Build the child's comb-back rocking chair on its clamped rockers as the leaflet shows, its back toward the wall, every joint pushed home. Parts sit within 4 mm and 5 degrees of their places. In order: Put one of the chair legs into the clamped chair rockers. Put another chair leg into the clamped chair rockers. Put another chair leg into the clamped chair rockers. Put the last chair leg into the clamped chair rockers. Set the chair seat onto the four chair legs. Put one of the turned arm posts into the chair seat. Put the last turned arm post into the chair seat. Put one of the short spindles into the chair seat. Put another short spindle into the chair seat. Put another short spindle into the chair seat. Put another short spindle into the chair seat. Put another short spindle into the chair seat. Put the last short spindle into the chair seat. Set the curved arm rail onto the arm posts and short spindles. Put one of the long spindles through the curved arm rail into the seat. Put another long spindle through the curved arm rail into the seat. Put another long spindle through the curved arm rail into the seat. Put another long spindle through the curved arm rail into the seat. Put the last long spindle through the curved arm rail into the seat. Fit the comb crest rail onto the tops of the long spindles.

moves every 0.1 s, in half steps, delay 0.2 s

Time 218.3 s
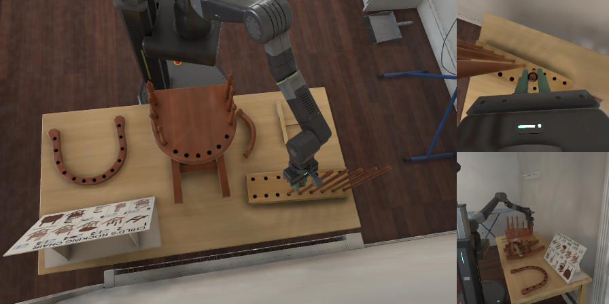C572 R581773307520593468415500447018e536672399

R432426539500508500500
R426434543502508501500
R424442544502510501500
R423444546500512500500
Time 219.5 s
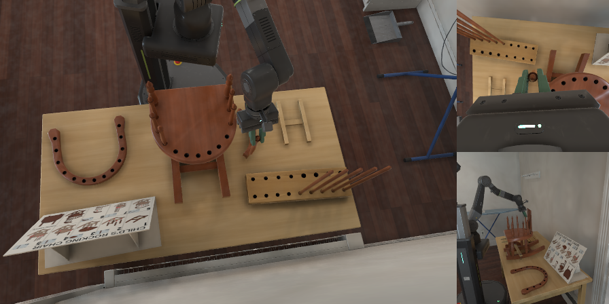C572 R535732335512593464405501470018e504633433

R433460541500506500500
R444478535500504500500
R463500525
R481518512
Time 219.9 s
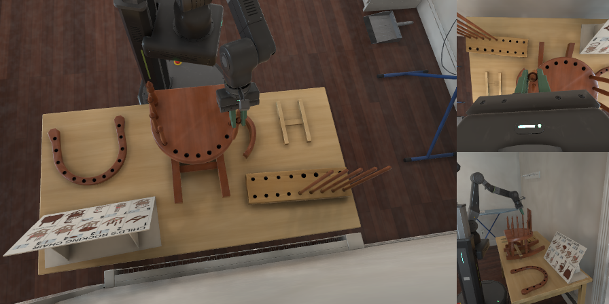C572 R520723344510593464403500474018e495627445

R493516506
R499504504500502500500
hold
hold
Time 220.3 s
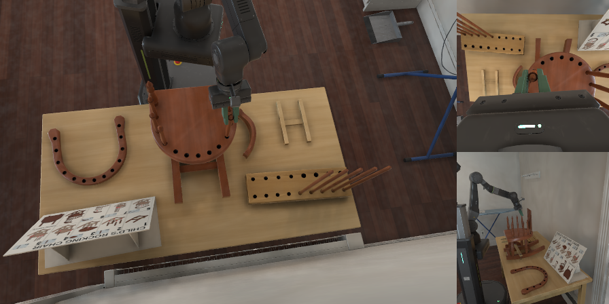C572 R517726345509593464403500475018e495627446

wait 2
R502500501
hold
R501500503
R501500503
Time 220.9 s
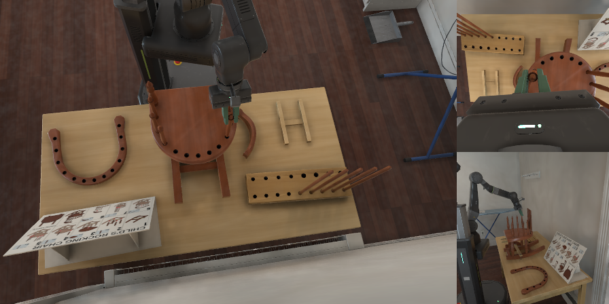C572 R517726345509593464403500476018e495627446

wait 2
R499510502
R499522504
R499526504
R499526504
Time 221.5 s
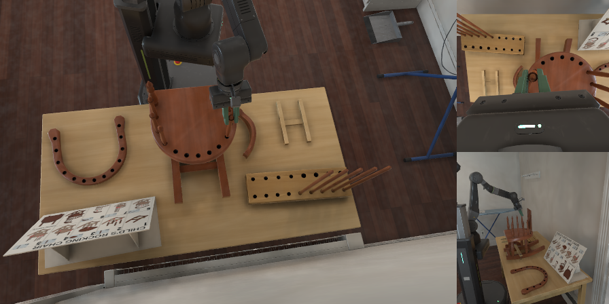C572 R517729345509593464403500476018e495627444

R499524502
R499522502
R501514503
hold
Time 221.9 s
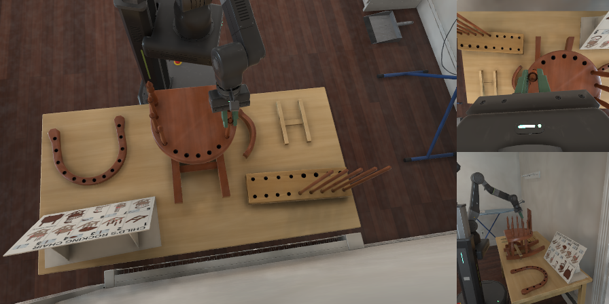C572 R517734345509593464403500476018e497628442

hold
hold
R499504502501500498513
hold
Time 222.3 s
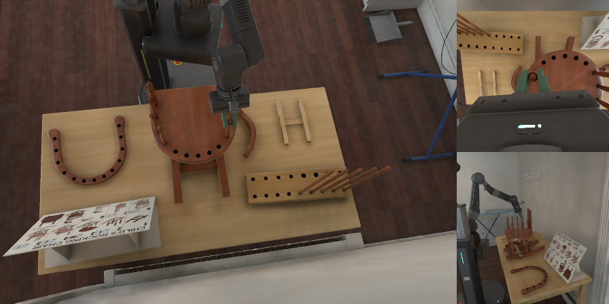C572 R517734345509593463403500476018e497628442

hold
hold
hold
hold
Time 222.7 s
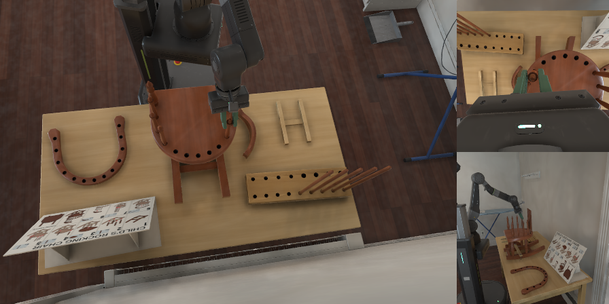C572 R517735345510593464403501476031e497628441

R501496503
hold
hold
hold
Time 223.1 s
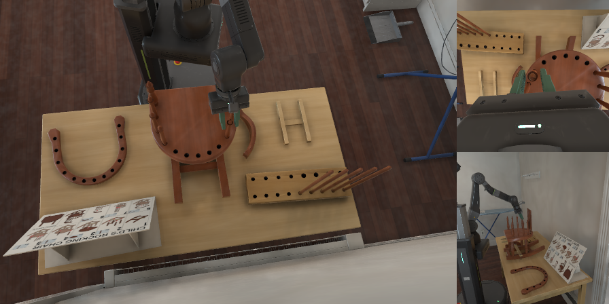C572 R517735345510593464403501476031e497628442

hold
hold
hold
hold
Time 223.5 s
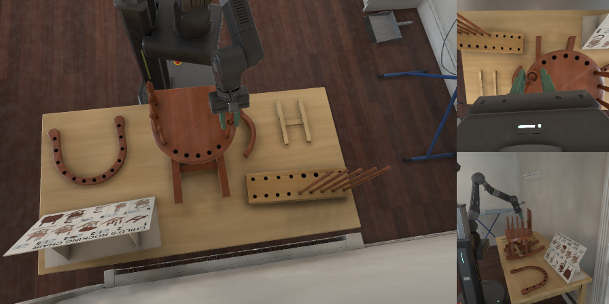C572 R517735345510593464403501476031e497628442

hold
hold
R499474502
R499450502500500500521
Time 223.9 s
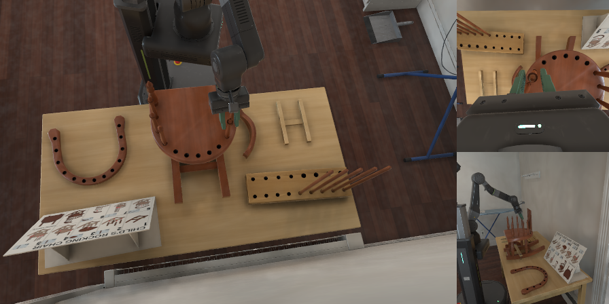C572 R517734345510593464403501476031e497628442

R499436504
R497434501
R481440499
R460448498
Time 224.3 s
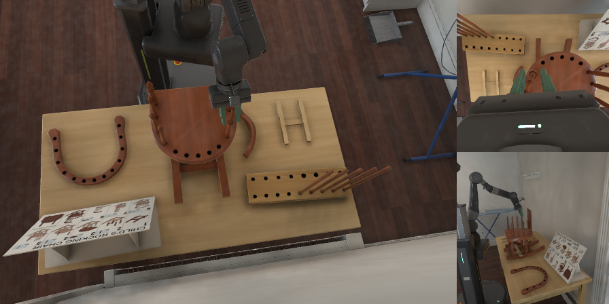C572 R517721345510593464403501475051e494626447

R433462496502500501500
R410476494
R399488490502500501500
R397498491
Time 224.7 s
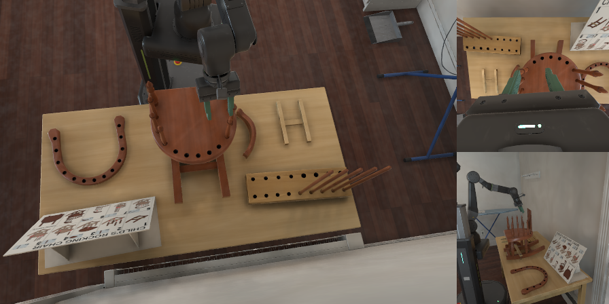C572 R503714344510593465403501475052e489625451

R397506491501500503500
R396510493503500503500
R398514494
R398518494504500501500
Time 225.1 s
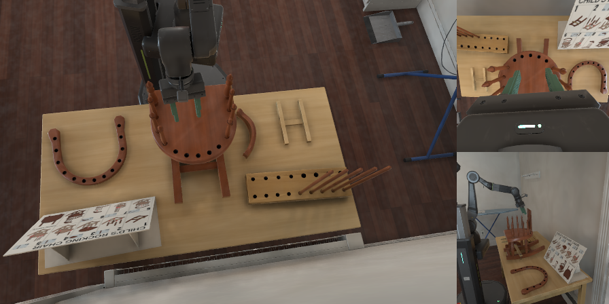C572 R477715341509594467403501475052e485626447

R400522494
R400528494503500503500
R401532495503500503500
R405538496504500501500
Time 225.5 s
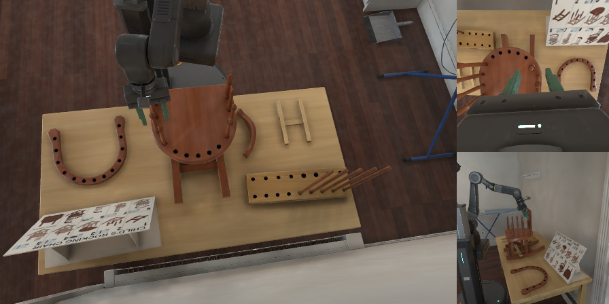C572 R457720340509595469403501475052e479628440

R406542499504502501500
R406544501503500503500
R408548500503500503500
R412552501504500501500
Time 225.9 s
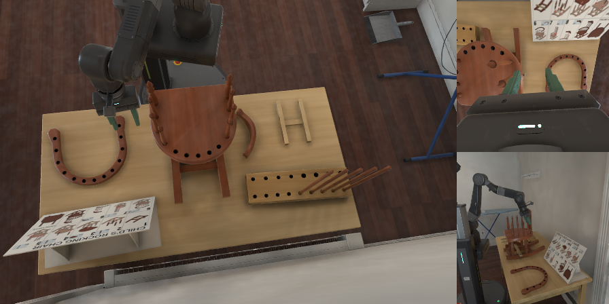C572 R435729339508595471403501475052e470632430

R414554502504500501500
R416556503503500503500
R418560503503500503500
R418562503
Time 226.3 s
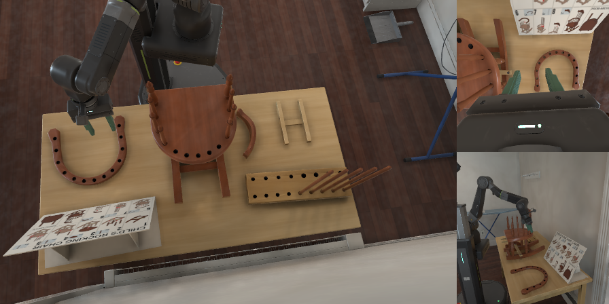C572 R415742339508596474403501474052e459639421

R419564504501502503500
R421564505503502503500
R423566505504500501500
R425568506
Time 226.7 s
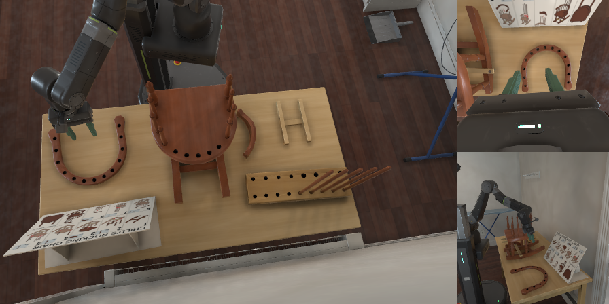C572 R395758340506597477403500475052e447649412

R426570504
R428570505501500503500
R430572506
R430574504
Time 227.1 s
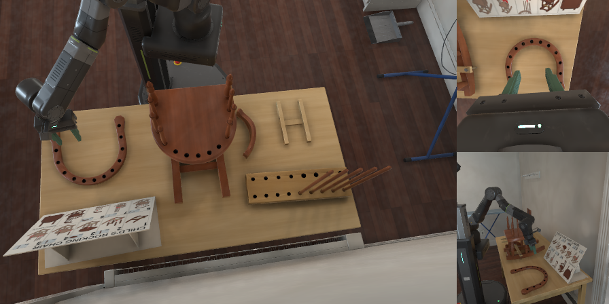C572 R378774341506597478403501474052e434662406

R432576504502500501500
R434578505
R438582505
R443584504
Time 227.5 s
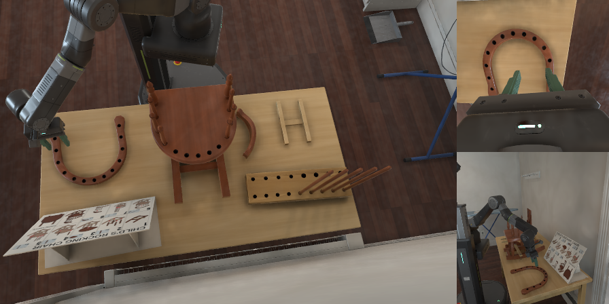C572 R362792342507598479403501474052e422679401

R452586503501500503500
R460586504
R476572502
R489552502
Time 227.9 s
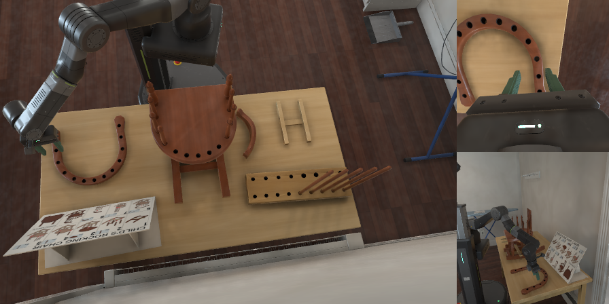C572 R353809343506598480403501474052e412698398

R497524501
R501506503
hold
hold
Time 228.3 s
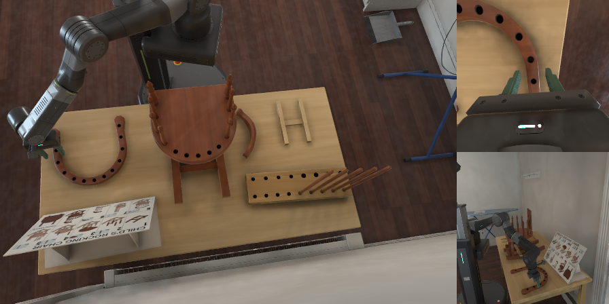C572 R351817343506598480403500474052e411704397

hold
hold
R502496501
hold
R504496501
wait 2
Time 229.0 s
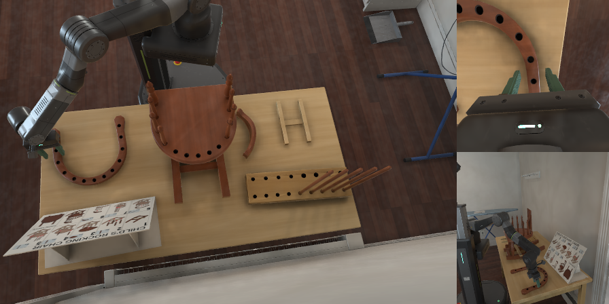C572 R351816343506598480403500474052e411704397

hold
R502514501
R502530501500502500500
R502532501
R500522500
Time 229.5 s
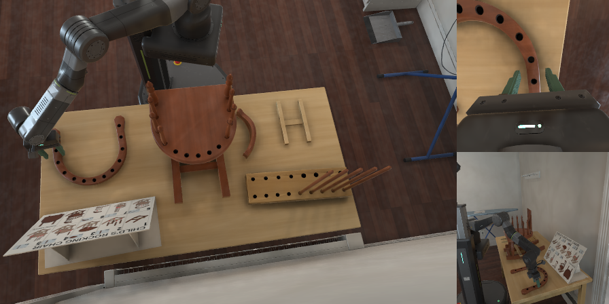C572 R352820343506598480403501475052e410706396

R502512501
R501502503
R501498503
R502498501499500502460
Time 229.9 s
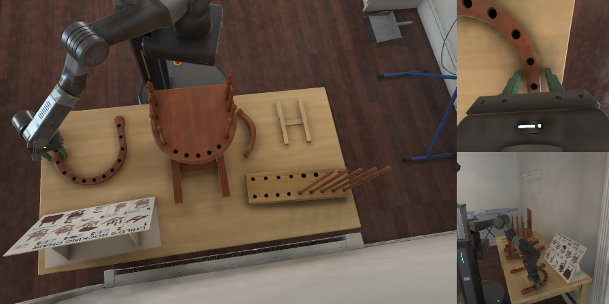C572 R351823343506598480403500475052e410709396

R502498501499500502460
R502498501500500500460
hold
R501498503500500500460
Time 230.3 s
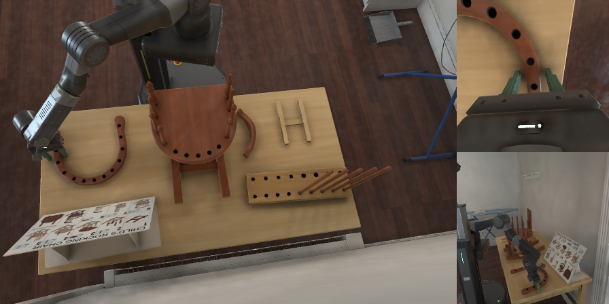C572 R351823342505598480403500475050e410709396

R501496503500500500470
hold
hold
R502498501
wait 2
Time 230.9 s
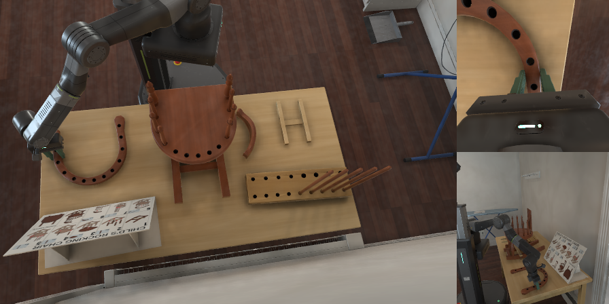C572 R351824343505598480403500475030e410709396

R502472501
R502446501
R504418501
R505404504
R506392502
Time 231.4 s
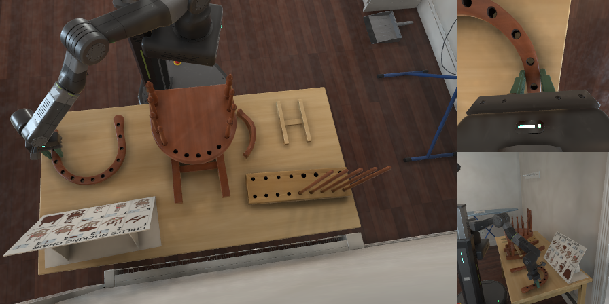C572 R351816342505598480403499475030e412701397

R507392503
R510390502
R512390502
R516390502499502497500
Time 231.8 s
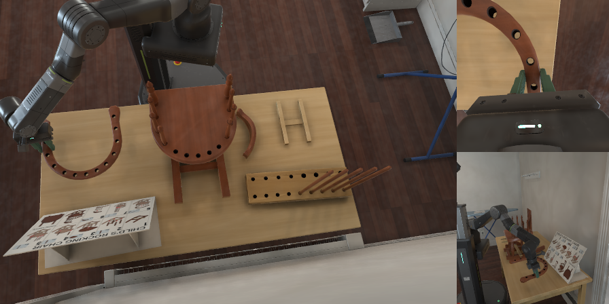C572 R352793343505598480403499475030e416685401

R520392503
R522392504500502500500
R526392505
R530392505501502498500
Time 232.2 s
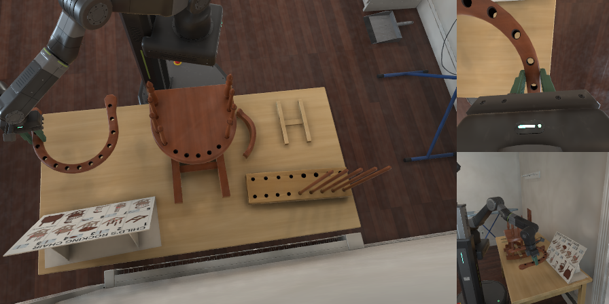C572 R356769343505598480403500476030e422671406

R534394506
R540398507501502498500
R548402507
R559408509501502498500
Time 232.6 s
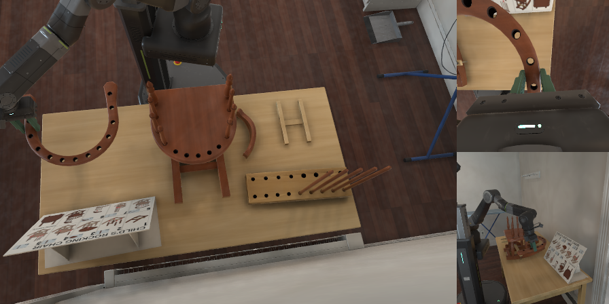C572 R362746344504598480403499477030e431658412

R569414511
R581424511499502497500
R589436514499504497500
R597448515
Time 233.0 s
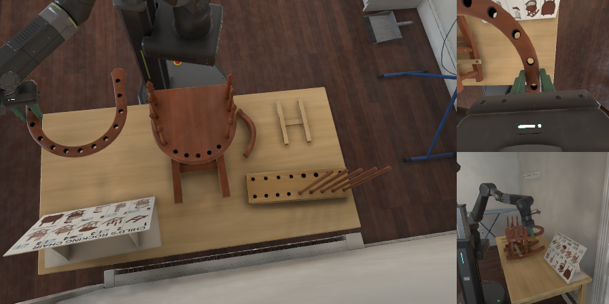C572 R375727345504598480402499479030e443646419

R601456516501502498500
R604466518501502498500
R606474519501502498500
R607480517501502498500
